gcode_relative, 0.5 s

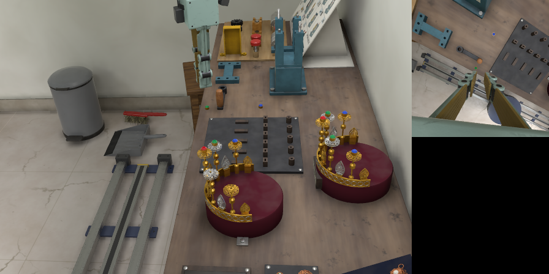R 477 688 118, 0 -2 -100, 36 -93 2, 25. Camera 657 -476 730, -13 81 -57, 99 11 -8

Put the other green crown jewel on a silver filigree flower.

G91 G1 X-2.1 Y16.2 Z-49.7 A-0.2 B0.0 C-0.7 S25.0
